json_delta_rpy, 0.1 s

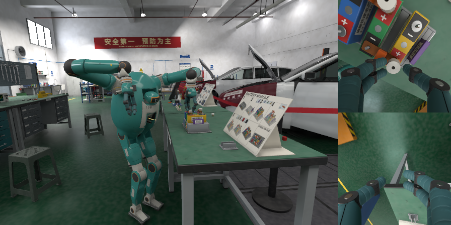R 395 -449 205, 28 -16 -95, -46 84 -28, 31, tips 0 -25 146, 12 24 147, -12 24 147. L 475 26 150, -1 -1 -100, 93 -36 -1, 28, tips 0 24 146, 12 -22 147, -12 -22 147. Base. Camera 1101 -1073 378, -58 79 -19, 81 59 -3

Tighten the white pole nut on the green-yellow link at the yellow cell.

{"left": {"position": {"x": -0.2, "y": 0.7, "z": 0.2}, "rotation": {"roll": 0.1, "pitch": 0.0, "yaw": 12.6}}}
